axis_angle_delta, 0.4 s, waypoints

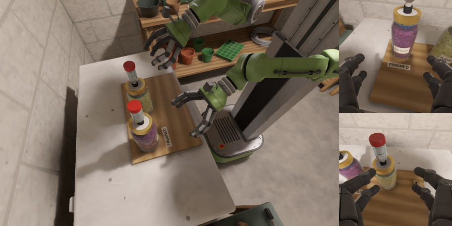R 561 -28 236, 81 9 -58, 12 -99 1, 69, tips 18 -43 146, 18 42 146, -18 40 147, -18 -40 146. L 510 186 134, 83 13 -54, 17 -99 1, 115, tips 18 65 146, 18 -65 147, -18 -66 147, -18 65 147. Base. Camera 618 427 586, -12 -52 -85, -96 27 -3

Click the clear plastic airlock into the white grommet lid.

right position: -3.2 -6.4 -0.8; rotation: 0.07 -0.08 -0.99 5.0; gripper: 7.1; thumb: 0.1 0.0 0.0; index: 0.0 0.1 -0.1; middle: 0.0 0.3 0.0; ring: 0.0 -0.3 0.0
left position: 0.1 0.0 0.0; rotation: 0.59 -0.30 0.75 0.2; gripper: 11.5; thumb: 0.0 0.0 0.0; index: 0.0 0.0 0.0; middle: 0.0 -0.1 0.0; ring: 0.0 0.0 0.0
base: 0.0 0.1 0.0
